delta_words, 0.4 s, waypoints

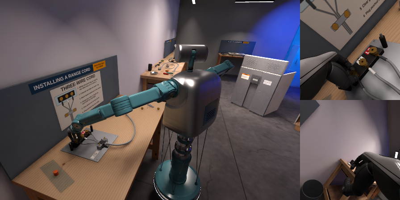R 439 591 1548, -45 76 47, -39 -64 66, 18, tips 17 23 106, 17 70 108, 6 44 75. L -462 674 723, 0 100 0, 90 0 -44, 13, tips 22 -32 123, 24 -62 125, 6 -58 124. Base. Camera 723, 2 45 90, 100 -4 0

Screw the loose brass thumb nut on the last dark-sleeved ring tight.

R right 0 open 1t500500500i499501500m500500500 L right 1 away 2 cw 15 close 13t487466482i496520491m500512494 B500500500
